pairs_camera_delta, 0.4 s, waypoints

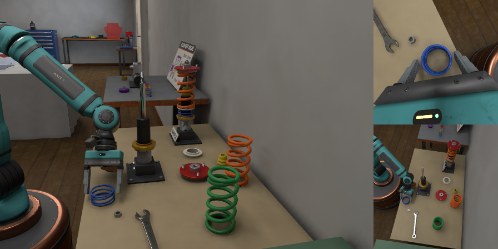R -259 202 898, 1 97 -24, -100 2 2, 88. Camera 529, 3 -94 -33

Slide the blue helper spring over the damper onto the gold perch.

position x=-1 y=+7 z=+2 rotation rx=+0.1 ry=+0.0 rz=+0.0 grip=-17
